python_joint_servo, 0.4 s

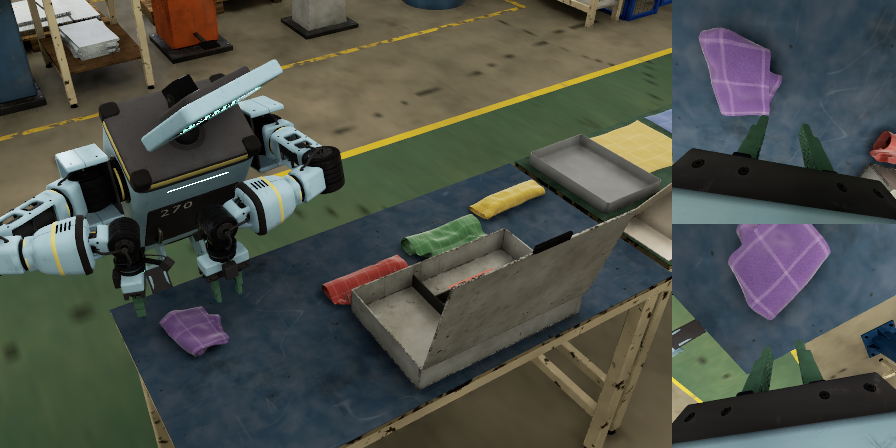R joints 132 64 -93 136 98 -91 3, 370 -252 106, 0 0 -100, 94 -35 0, 32. L joints 132 3 -94 91 101 -87 -92, 450 -61 117, 1 1 -100, -2 100 1, 44. Torso joints 342. Base. Camera 1649 -501 1272, -67 42 -61, 54 84 -1
right.servo_j([2.308, 1.109, -1.627, 2.369, 1.710, -1.584, 0.045])
right.gripper.move(0.032)
left.servo_j([2.312, 0.061, -1.632, 1.590, 1.754, -1.527, -1.608])
left.gripper.move(0.044)
torso.move(0.342)
base.move(0.000, 0.000, 0.000)

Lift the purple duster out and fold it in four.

right.servo_j([2.413, 1.166, -1.622, 2.301, 1.801, -1.653, -0.072])
left.servo_j([2.330, -0.026, -1.607, 1.562, 1.773, -1.540, -1.546])
torso.move(0.340)
